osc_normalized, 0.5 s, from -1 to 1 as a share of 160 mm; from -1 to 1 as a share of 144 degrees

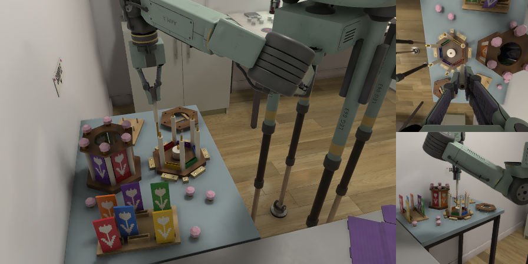R 583 -204 225, -2 3 -100, 90 -44 -4, 10. Base. Camera 958 420 617, -53 -61 -59, -76 66 -1

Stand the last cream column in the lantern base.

[0.002, -0.005, -0.055, 0.000, 0.000, 0.000, 0.99, 0.000, 0.000, 0.000]
